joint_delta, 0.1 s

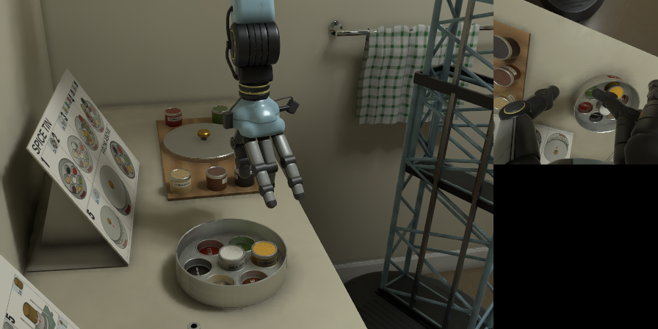R joints 34 65 25 117 -86 20 -16, 576 -88 128, 1 5 -100, 19 98 5, 60, tips 0 -43 176, 30 124 157, 0 40 178, -30 123 159. Torso joints 863. Camera 1235 704 711, -55 -69 -47, -78 62 2

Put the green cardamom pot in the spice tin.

R543488478521471478476501t500500500i500500500m500500500r500502498 T501
